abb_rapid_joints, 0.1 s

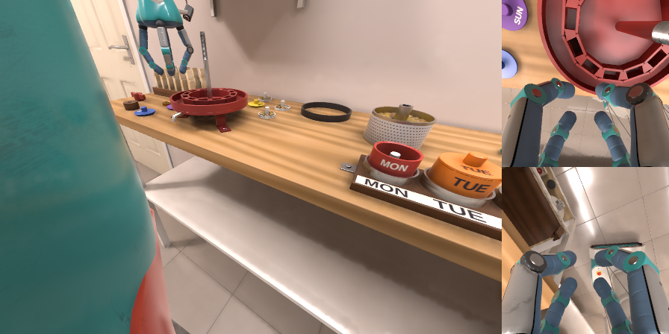R joints 47 129 -74 110 116 -62 -141, 241 -619 103, 1 1 -100, -65 76 0, 30, tips 0 -22 123, 22 0 123, 0 21 123, -22 0 123. L joints 47 129 -64 119 -65 67 -15, 258 555 129, 0 -1 -100, 95 -31 0, 33, tips 0 23 123, 23 0 123, 0 -23 123, -23 0 123. Torso joints 423. Base. Head 54 34. Camera 129 71 174, 49 66 -56, 80 -59 0
T_ROB_R: MoveAbsJ [47.2,128.7,-74.0,109.6,116.4,-61.7,-141.1], vmax, fine, tool0;
T_ROB_R: g_MoveTo 29.6;
T_ROB_R: Set_thumb [0.0,-21.5,123.2];
T_ROB_R: Set_index [22.0,0.0,122.7];
T_ROB_R: Set_middle [0.0,21.5,122.8];
T_ROB_R: Set_ring [-21.8,0.0,123.3];
T_ROB_L: MoveAbsJ [47.4,128.8,-64.0,118.9,-65.2,66.9,-14.8], vmax, fine, tool0;
T_ROB_L: g_MoveTo 32.8;
T_ROB_L: Set_thumb [0.0,23.2,123.2];
T_ROB_L: Set_index [23.3,0.0,123.0];
T_ROB_L: Set_middle [0.0,-23.0,123.4];
T_ROB_L: Set_ring [-22.9,0.0,123.2];
Set_torso [423.3];
Set_base [0.0,0.0,0.0];
Set_head [53.6,34.4];

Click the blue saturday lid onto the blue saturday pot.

T_ROB_R: g_MoveTo 29.7;
T_ROB_R: Set_thumb [0.0,-22.0,123.5];
T_ROB_R: Set_index [22.7,0.0,122.6];
T_ROB_R: Set_middle [0.0,21.4,122.8];
T_ROB_R: Set_ring [-21.9,0.0,123.3];
T_ROB_L: MoveAbsJ [46.6,130.2,-71.8,113.5,-63.8,62.5,-33.2], vmax, fine, tool0;
T_ROB_L: g_MoveTo 33.2;
T_ROB_L: Set_thumb [0.0,22.5,123.2];
T_ROB_L: Set_index [23.4,0.0,123.0];
T_ROB_L: Set_middle [0.0,-22.9,123.5];
T_ROB_L: Set_ring [-23.1,0.0,123.1];
Set_base [-0.1,0.0,0.0];
